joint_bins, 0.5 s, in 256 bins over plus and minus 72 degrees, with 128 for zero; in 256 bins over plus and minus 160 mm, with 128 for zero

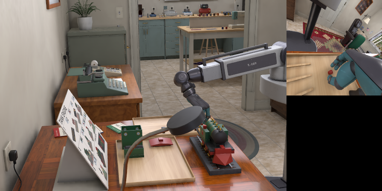R joints 5 80 76 26 -105 -131, 506 18 31, 0 -1 -100, -61 79 0, 25, tips 15 27 122, 24 68 123, 6 67 122, -8 31 78, -18 32 70. Torso joints 586. Base. Camera 1175 1698 659, -21 -94 -26, -97 23 -3

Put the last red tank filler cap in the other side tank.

128 126 129 128 129 127 70 128 128 128 128 128 128 128 128 128 128 128 128 128 128 128 128 128 128 128
